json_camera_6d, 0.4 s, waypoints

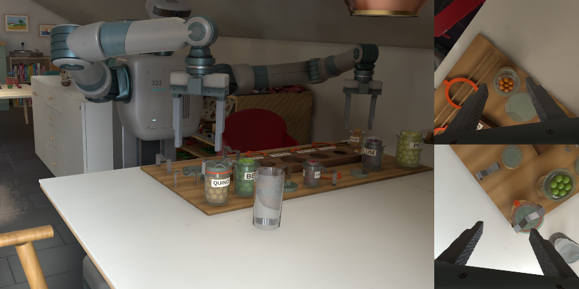R -45 -2 1107, -3 97 24, 97 9 -22, 87. L 516 -70 1710, -3 97 24, 98 7 -16, 71. Base. Camera 1171, 3 -97 -24
{"right": {"position": [-0.045, -0.002, 1.107], "rotation": [0.238, -0.228, 0.944, 0.971, 0.088, -0.223], "gripper": 0.087}, "left": {"position": [0.516, -0.070, 1.710], "rotation": [0.171, -0.232, 0.958, 0.985, 0.072, -0.158], "gripper": 0.071}, "base": [0.000, 0.000, 0.000]}

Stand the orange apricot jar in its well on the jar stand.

{"right": {"position": [-0.045, -0.002, 1.107], "rotation": [0.238, -0.228, 0.944, 0.971, 0.089, -0.223], "gripper": 0.087}, "left": {"position": [0.515, -0.039, 1.718], "rotation": [0.172, -0.230, 0.958, 0.985, 0.072, -0.159], "gripper": 0.071}, "base": [0.000, 0.000, 0.000]}
